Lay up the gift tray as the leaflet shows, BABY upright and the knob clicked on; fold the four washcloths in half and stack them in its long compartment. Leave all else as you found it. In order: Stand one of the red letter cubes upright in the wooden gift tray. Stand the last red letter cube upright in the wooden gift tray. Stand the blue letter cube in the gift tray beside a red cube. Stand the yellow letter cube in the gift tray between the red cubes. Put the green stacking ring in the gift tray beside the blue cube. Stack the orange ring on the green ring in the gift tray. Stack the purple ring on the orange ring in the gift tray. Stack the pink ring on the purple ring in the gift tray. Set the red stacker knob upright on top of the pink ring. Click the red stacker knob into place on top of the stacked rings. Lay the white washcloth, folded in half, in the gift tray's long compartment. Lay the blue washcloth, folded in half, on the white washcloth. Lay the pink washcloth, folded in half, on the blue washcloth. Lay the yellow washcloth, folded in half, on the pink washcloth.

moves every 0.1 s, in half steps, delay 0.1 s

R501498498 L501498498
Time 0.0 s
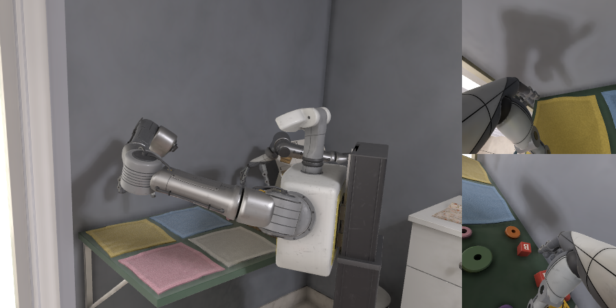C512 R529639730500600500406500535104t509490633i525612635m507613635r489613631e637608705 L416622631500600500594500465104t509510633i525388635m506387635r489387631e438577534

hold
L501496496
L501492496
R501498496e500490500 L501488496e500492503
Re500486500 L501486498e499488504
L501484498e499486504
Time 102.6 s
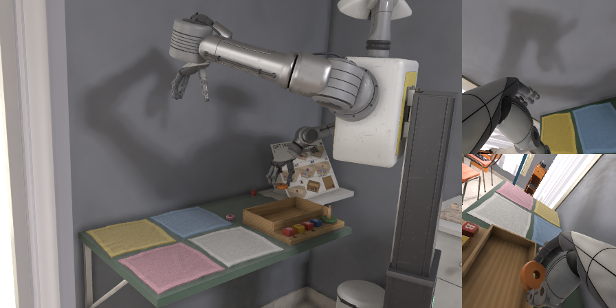C512 R556628692500600500408500462049t513516634i526582635m507581635r489547560e659544695 L462534638500600500587500451104t509510633i525388635m506387635r489387631e469489538

R596498466500482500500t501522496
R596498466500482500500t501522496
R594500466498482498500t501522496i499489499
R594502466498482498500t501522496
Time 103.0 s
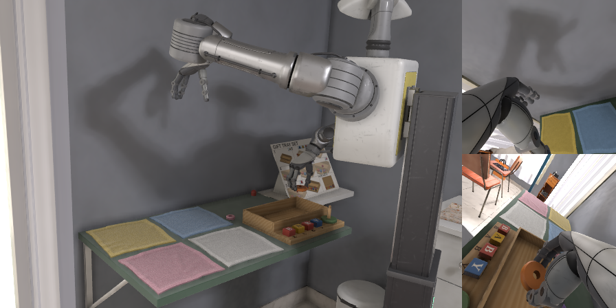C512 R575627686499600501413500451049t513516634i526582635m507581635r489547560e669529694 L462534638500600500587500451104t509510633i525388635m506387635r489387631e469489538

R594504466500482498500t501522496
R588512467500484498500t501522496i498489498
R577520472500486498500t501522496
R559530478498488500500t501522496
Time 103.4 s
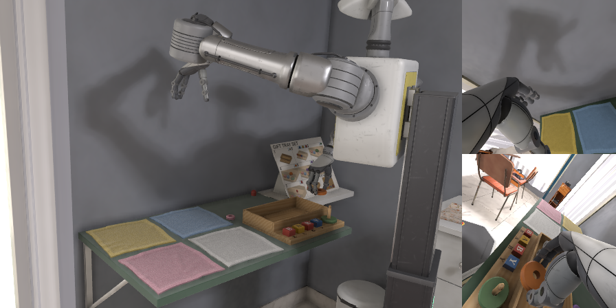C512 R594629679500600501420500440049t513516634i526582636m507581635r489547560e673515692 L462534638500600500587500451104t509510633i525388635m506387635r489387631e469489538

R540536484498492500500t501522496
R521536490t501522496
R509528495500498498500t500522496
R502514496t500522496
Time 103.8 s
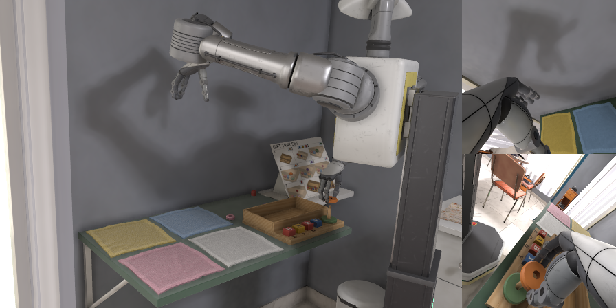C512 R603636676500600500423500436049t513516634i526582636m507581635r489547560e676518690 L462534638500600500587500451104t509510633i525388635m506387635r489387631e469489538

R502504496t500522496
Rt500522496
Rt500522496
R500498498t500522496
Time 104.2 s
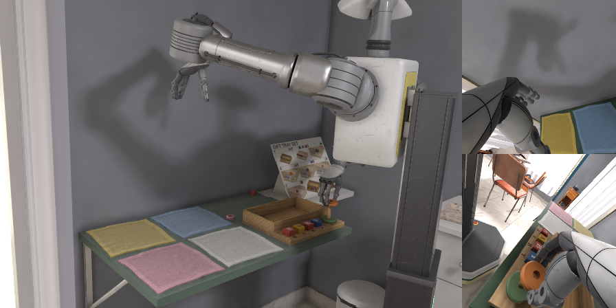C512 R603638676500600500424500435049t513516634i526582636m507581635r489547560e676521690 L462534638500600500587500451104t509510633i525388635m506387635r489387631e469489538

R498502498t500522496
R496506498t500522496
R498508498t500522496
R500510498t500522496
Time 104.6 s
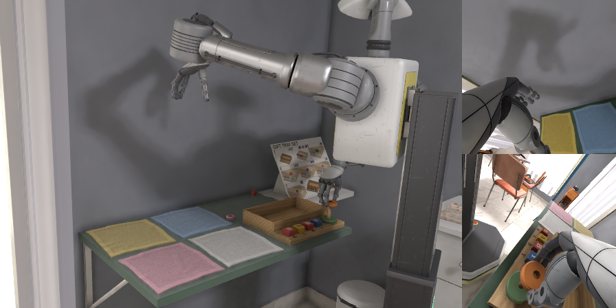C512 R603639676501600500424500435049t513516634i526582636m507581635r489547560e676522690 L462534638500600500587500451104t509510633i525388635m506387635r489387631e469489538

R500508498t500522496
R500506496t500522496
R500504496t500522496
R502504498t500522496
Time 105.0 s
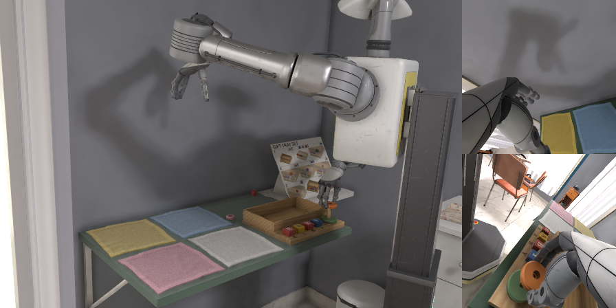C512 R603641676501600500424500435049t513516634i526582636m507581635r489547560e677525689 L462534638500600500587500451104t509510633i525388635m506387635r489387631e469489538

R502504498t500522496
R500504498t500522496
R500504496t500522496
R500502498t500522496
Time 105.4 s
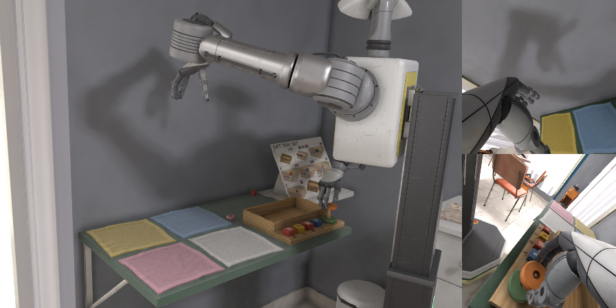C512 R603643676501600500424500435049t513516634i526582636m507581635r489547560e677526689 L462534638500600500587500451104t509510633i525388635m506387635r489387631e469489538

R500502498t500522496
R500504498t500522496
R500504496t500522496
R500504496t500522496
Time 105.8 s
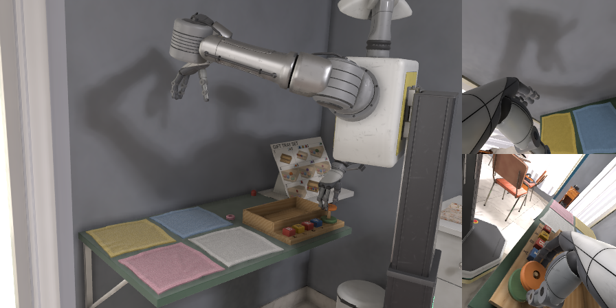C512 R603644676500600500424500435049t513516634i526582636m507581635r489547560e677527689 L462534638500600500587500451104t509510633i525388635m506387635r489387631e469489538

R500506498t500522496
R502508498t500522496
R502510496t500522496m499490498
R500510496t500522496
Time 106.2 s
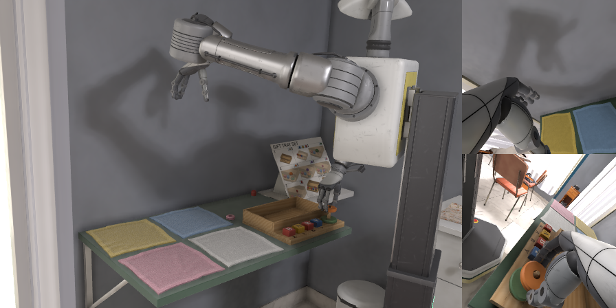C512 R603645676501600500424500435049t513516634i526582636m507581635r489547560e677529689 L462534638500600500587500451104t509510633i525388635m506387635r489387631e469489538

R500510496t500522496
R500510498t500522496
R500510498t500522496m500490497
R500510498t500522496
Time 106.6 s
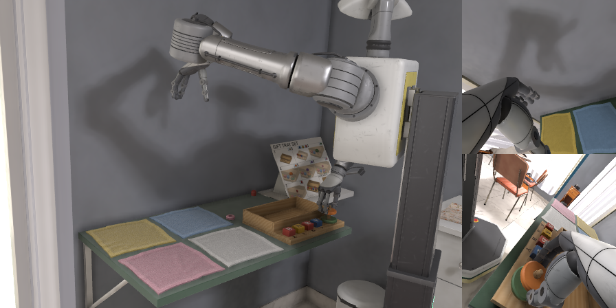C512 R603648676501600500424500435049t513516634i526582636m506581635r489547560e677532688 L462534638500600500587500451104t509510633i525388635m506387635r489387631e469489538

R500510498t500522496
R500510498t499522496
R500508498t499522496
R502508496t499522496
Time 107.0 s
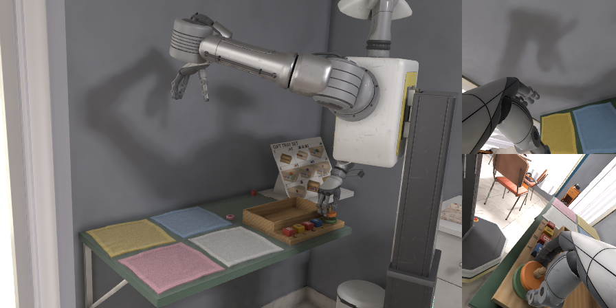C512 R602651676500600500424500435049t513516634i526582636m507581635r489547560e677535687 L462534638500600500587500451104t509510633i525388635m506387635r489387631e469489538

R502510496t499522496
R500510496t499522496
R500506498t499522496
R500502498t499522496
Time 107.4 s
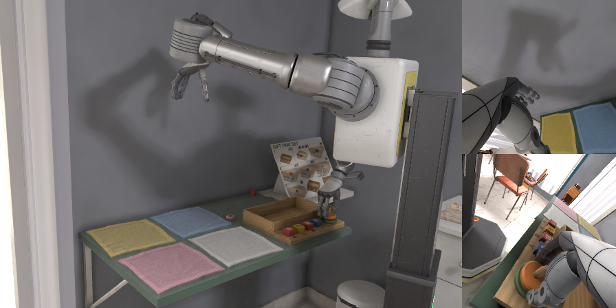C512 R603653676500600500424500435049t513516634i526582636m507581635r489547560e677537687 L462534638500600500587500451104t509510633i525388635m506387635r489387631e469489538

Rt499522496
Rt499522496
Rt499522496
Rt499522496
Rt499522496
Rt499522496
Rt499522496
R500498498t498522496
Rt498522496
Rt498522496
Rt498522496
Rt498522496
Rt499513498i499494499m500494499
Rt500502500i500499500m500499500
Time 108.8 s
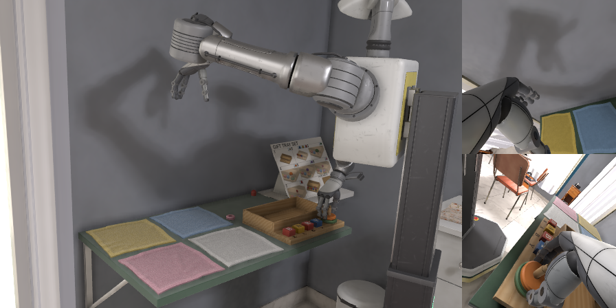C512 R602653676501600500424500435049t513516634i526582636m507581635r489547560e677538687 L462534638500600500587500451104t509510633i525388635m506387635r489387631e469489538

Rt500499500i500501500m500501500
hold
Rt500500499i500501500m500501500
Rt500499500i500501500m500501500
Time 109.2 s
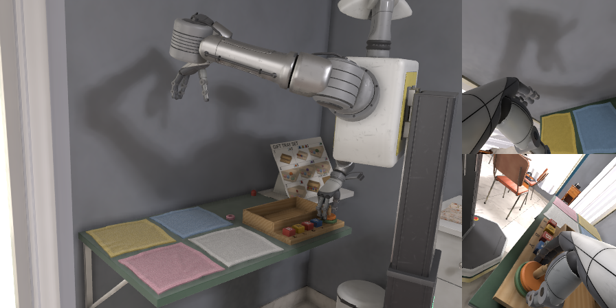C512 R602653676500600500424500435053t513514634i526583636m507583635r489547560e677538687 L462534638500600500587500451104t509510633i525388635m506387635r489387631e469489538

Rt499497500i500504500m500504500
Rt499495500i500506500m500507500r500498504
Rt500498500r500497507
Rt500501500r500497507
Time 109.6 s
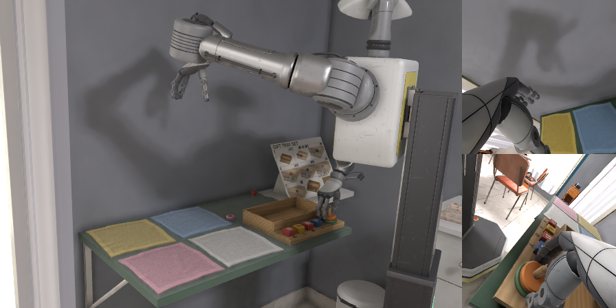C512 R602653676500600500424500435061t512510634i526588636m507588636r489546562e677538687 L462534638500600500587500451104t509510633i525388635m506387635r489387631e469489538

Rr500499506
Rr500500504
Rr500500503
hold
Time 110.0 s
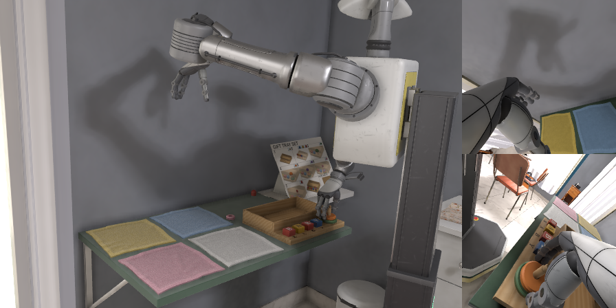C512 R602653676501600500424500435061t512512634i526590636m507590635r489544570e677538687 L462534638500600500587500451104t509510633i525388635m506387635r489387631e469489538

hold
R500486498
R500470498
R500452496
R500438496
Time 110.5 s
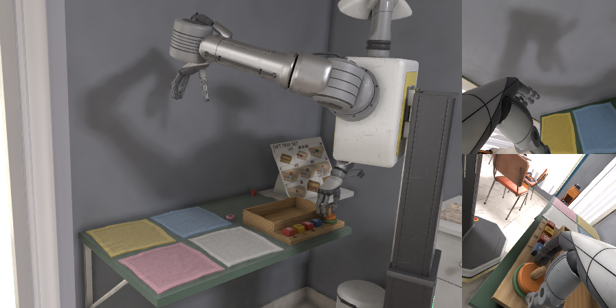C512 R602650676501600500424500435061t512512634i526590636m507590635r489543571e677535687 L462534638500600500587500451104t509510633i525388635m506387635r489387631e469489538

R498420500
R491412505500502500500
R467432523500508500500
R441462544500516500500
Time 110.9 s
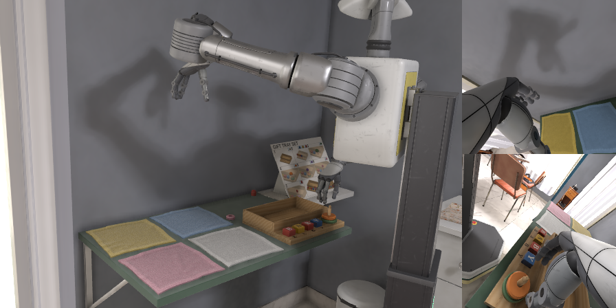C512 R601634677501600500423501436061t512512634i526590636m507590635r489543571e676519690 L462534638500600500587500451104t509510633i525388635m506387635r489387631e469489538

R425484558500520500500
R423492564500520500500e476546514
R425498562500518500500e472556513
R423502560500520502500e468560513
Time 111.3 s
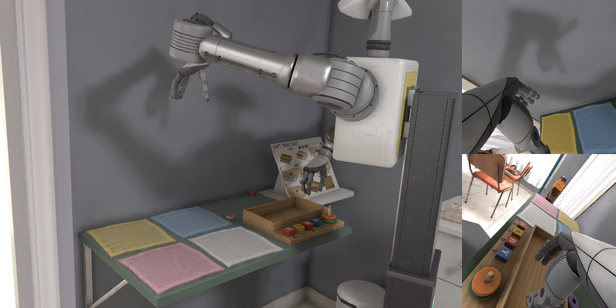C512 R586631690501600500415501447061t512512634i526590636m507590635r489543571e672522693 L462535638500600500587500451104t509510633i525388635m506387635r489387631e469489538

R425506558502520502500
R425508560502520500500
R425512560502520500500
R425514560502520502500
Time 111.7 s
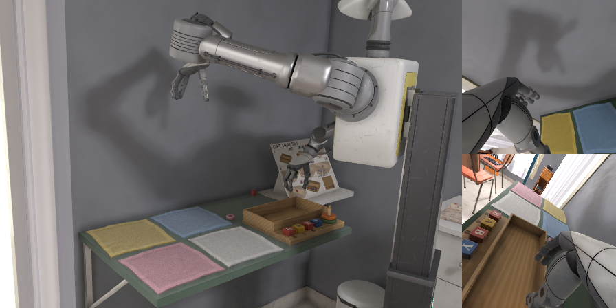C512 R571633702501600499409501459061t512512634i526590636m507590635r489543571e665534695 L462534637500600500587500451104t509510633i525388635m506387635r489387631e469489538

R427518561502518502500
R427520561502518500500
R428526557502520500500
R432534553504518500500
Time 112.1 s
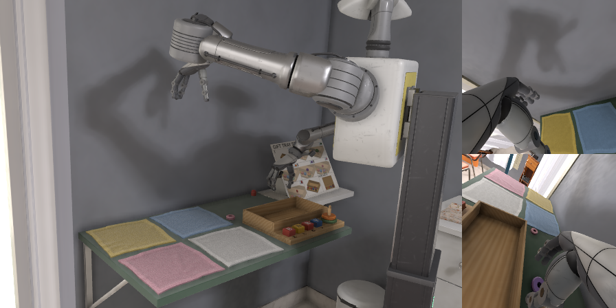C512 R557637714501600498405500470061t512512634i526590636m507590635r489543571e654547697 L462534638500600500587500451104t509510633i525388635m506387635r489387631e469489538

R445548544504514500500
R460558532504512500500
R478562518
R491556507
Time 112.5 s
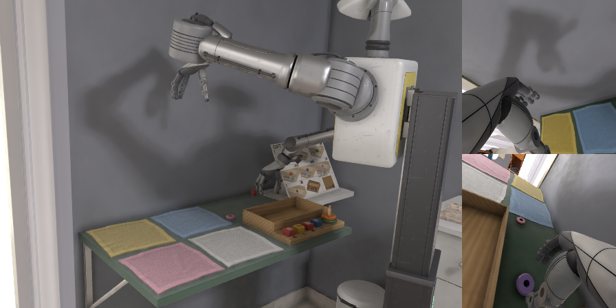C512 R544648724501600499402501482061t512512634i526590636m507590635r489543571e641558696 L462535638500600500587500451104t509510633i525388635m506387635r489387631e469489538

R498544502
R502530498
R502516498502502500500
R502504498
